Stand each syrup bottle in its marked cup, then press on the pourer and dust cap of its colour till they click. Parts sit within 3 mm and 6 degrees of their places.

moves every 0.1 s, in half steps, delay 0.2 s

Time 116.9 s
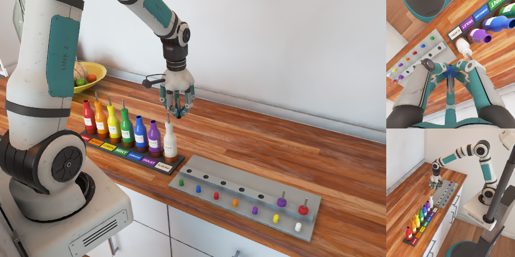C534 R486630468501600500546500589020t500481646i518495646m511514645r489514646l482494646e448510392

R415522553
R418534550t500519489i474507483m487481485r515479483l525507484
R422544546t500521487i472507480m485479483r516477481l527508481
R427548543
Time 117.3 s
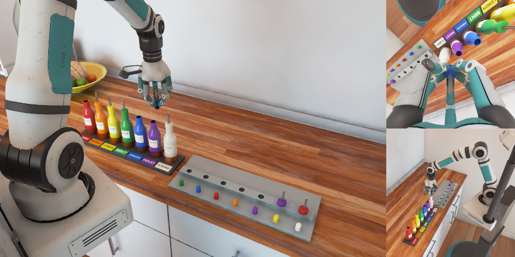C534 R467630480501600500546500589020t500481646i518495646m511514645r490514646l483494646e443512398

R444548530
R462540520
R483522507
Rt500515491i478505486m490484489r512482487l521505487
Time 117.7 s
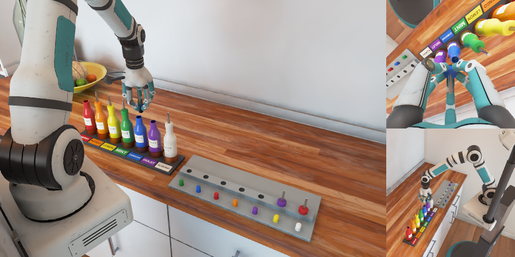C534 R451641490500600500546500589020t500481646i518495646m511514645r489514646l483494646e439517409

R501498496t500515492i479504488m490485490r511483488l519505488
hold
R500498498
hold
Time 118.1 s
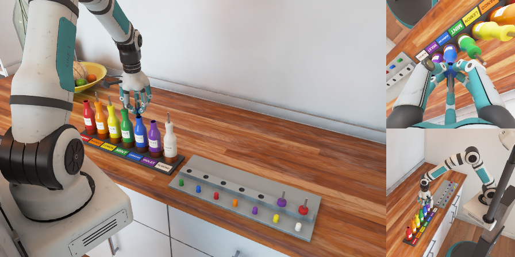C534 R449644492500600500546500589020t500481646i518494646m511514645r489514646l482494646e438519411

R500500498
R502504498
R502512498
R501520496
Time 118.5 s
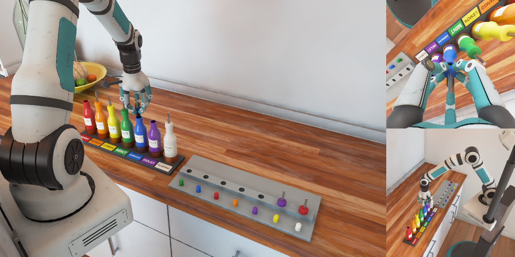C534 R449644492500600500546500589021t500480646i518494646m511514645r489514646l482494646e438519411

R499526496
R500528498i479505487m491486490r511484488l520505488
R500530498
R499534496t500517490i478506486m490485490r512483487l521505487
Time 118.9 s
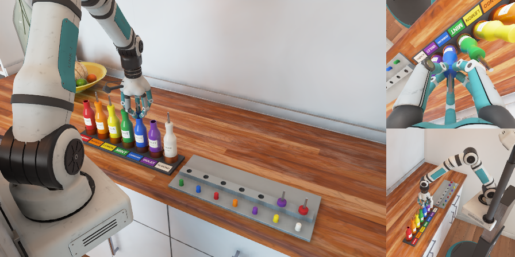C534 R449649492500600500546500589021t500480646i518494646m511514645r489514646l482494646e439521414

R501538496i476508484m486482485r515480484l524508484
R502536498t500519488i473509482m484479483r517478482l526509482
R502528498t500520488i472509481m484478482r517477481l527509481
R502512498
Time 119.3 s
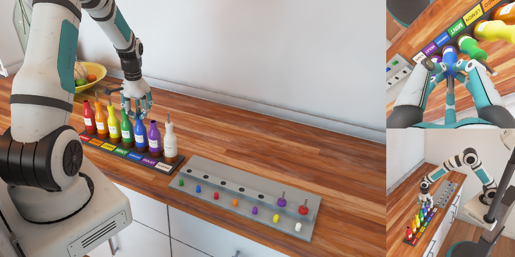C534 R449651492500600501546499589020t500481645i518494645m511514644r489514645l482494645e439522415

R502496498
R502482498
R501474496
R501476494
